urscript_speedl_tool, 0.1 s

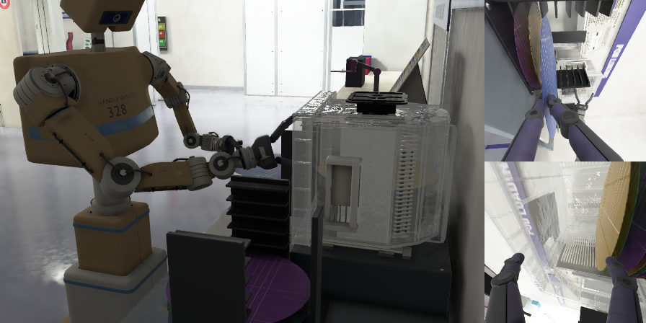R 166 320 1248, 96 -26 8, 26 97 3, 126, tips 0 -74 146, 0 74 147. L 7 496 1791, 66 -5 -75, -3 -100 4, 0, tips 0 -23 143, 0 -35 158. Base. Camera 1455, -1 29 96, 100 2 0

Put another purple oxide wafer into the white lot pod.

speedl(in_tool([-0.009, 0.008, -0.070, -0.16, -0.02, -0.02]), a=5) # right
rq_move(27) # right
set_thumb([0.000, 0.070, 0.000]) # right
set_index([0.000, -0.060, 0.000]) # right
speedl(in_tool([-0.126, -0.006, -0.055, 0.01, -0.67, -0.03]), a=5) # left
rq_move(255) # left
set_thumb([0.000, -0.001, -0.010]) # left
set_index([0.000, 0.000, 0.000]) # left
set_base([0.000, 0.000, 0.00])
